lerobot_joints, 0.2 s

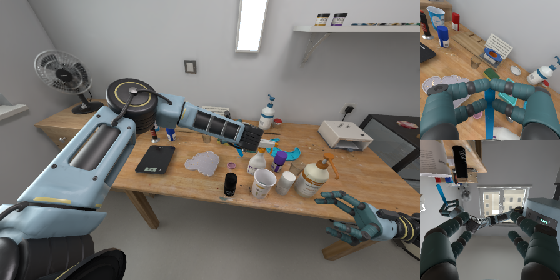R joints 56 68 -77 85 -9 83 -20, 422 -204 217, -17 98 0, -98 -17 0, 66, tips 19 -41 131, 19 41 131, -19 41 131, -19 -42 131. L joints 112 18 -122 92 -129 84 49, 637 156 258, 74 47 -49, 66 -66 36, 0, tips 19 7 107, 19 -7 107, -19 -12 109, -19 11 109. Torso joints 658. Base. Head 23 39. Camera 133 32 619, 71 30 -63, 39 -92 0
{"right_j1.pos": 55.7, "right_j2.pos": 67.9, "right_j3.pos": -77.4, "right_j4.pos": 85.0, "right_j5.pos": -8.6, "right_j6.pos": 82.8, "right_j7.pos": -20.4, "right_grip.pos": 59, "right_thumb_x.pos": 18.7, "right_thumb_y.pos": -41.3, "right_thumb_z.pos": 130.9, "right_index_x.pos": 18.6, "right_index_y.pos": 40.8, "right_index_z.pos": 130.8, "right_middle_x.pos": -18.6, "right_middle_y.pos": 41.0, "right_middle_z.pos": 130.8, "right_ring_x.pos": -18.6, "right_ring_y.pos": -41.5, "right_ring_z.pos": 130.6, "left_j1.pos": 111.7, "left_j2.pos": 17.6, "left_j3.pos": -121.8, "left_j4.pos": 92.2, "left_j5.pos": -129.1, "left_j6.pos": 83.8, "left_j7.pos": 48.6, "left_grip.pos": 0, "left_thumb_x.pos": 18.6, "left_thumb_y.pos": 6.6, "left_thumb_z.pos": 107.1, "left_index_x.pos": 18.6, "left_index_y.pos": -6.9, "left_index_z.pos": 106.8, "left_middle_x.pos": -18.6, "left_middle_y.pos": -11.6, "left_middle_z.pos": 108.5, "left_ring_x.pos": -18.6, "left_ring_y.pos": 11.3, "left_ring_z.pos": 108.7, "t1.pos": 658.0, "forward.pos": 0.0, "left.pos": 0.0, "turn_left.pos": 0.0, "pan.pos": 22.9, "tilt.pos": 39.0}

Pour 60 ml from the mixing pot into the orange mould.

{"right_j1.pos": 55.7, "right_j2.pos": 68.0, "right_j3.pos": -77.4, "right_j4.pos": 85.1, "right_j5.pos": -8.6, "right_j6.pos": 82.8, "right_j7.pos": -20.4, "right_grip.pos": 59, "right_thumb_x.pos": 18.7, "right_thumb_y.pos": -42.0, "right_thumb_z.pos": 131.2, "right_index_x.pos": 18.6, "right_index_y.pos": 40.8, "right_index_z.pos": 130.8, "right_middle_x.pos": -18.6, "right_middle_y.pos": 41.0, "right_middle_z.pos": 130.8, "right_ring_x.pos": -18.6, "right_ring_y.pos": -41.4, "right_ring_z.pos": 130.6, "left_j1.pos": 114.8, "left_j2.pos": 10.6, "left_j3.pos": -123.3, "left_j4.pos": 95.4, "left_j5.pos": -133.7, "left_j6.pos": 84.7, "left_j7.pos": 46.0, "left_grip.pos": 0, "left_thumb_x.pos": 18.6, "left_thumb_y.pos": 7.4, "left_thumb_z.pos": 107.8, "left_index_x.pos": 18.6, "left_index_y.pos": -8.1, "left_index_z.pos": 107.5, "left_middle_x.pos": -18.6, "left_middle_y.pos": -10.0, "left_middle_z.pos": 107.1, "left_ring_x.pos": -18.6, "left_ring_y.pos": 9.2, "left_ring_z.pos": 107.3, "t1.pos": 657.6, "forward.pos": 0.1, "left.pos": 0.2, "turn_left.pos": 0.0, "pan.pos": 22.8, "tilt.pos": 39.0}
